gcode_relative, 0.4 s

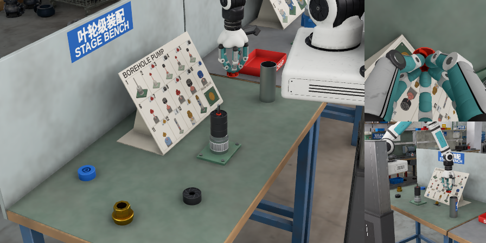R 408 -307 170, 1 -1 -100, 20 98 0, 10, tips 0 -15 147, 13 -4 147, 7 9 147, -7 10 146, -13 -4 147. Base. Camera 9 1422 951, 29 -82 -49, -95 -30 -5

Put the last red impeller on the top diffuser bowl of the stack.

G91 G1 X-8.0 Y88.7 Z21.7 A-0.1 B-0.4 C2.6 S0.0
